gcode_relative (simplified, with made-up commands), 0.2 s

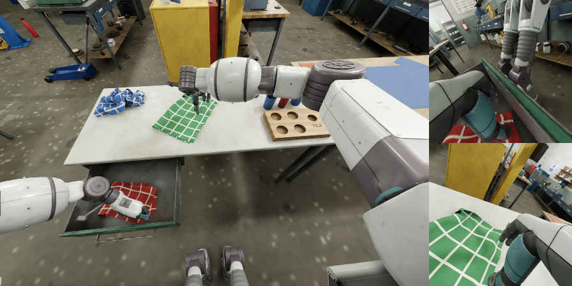R 792 7 900, 0 0 -100, 89 -45 0, 80, tips 21 8 153, 30 108 155, 6 108 155. L 291 346 665, -20 1 -98, 22 97 -4, 35, tips 21 -20 153, 22 -96 154, 9 -54 93. Base. Camera 179 -6 1443, 55 -5 -84, -9 -100 0

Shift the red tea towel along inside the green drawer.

T1 G91 G1 X0.0 Y0.0 Z0.0 A0.0 B0.0 C0.0 S80.2
T2 G91 G1 X0.5 Y-0.3 Z-5.2 A1.2 B-0.2 C-0.3 S35.3
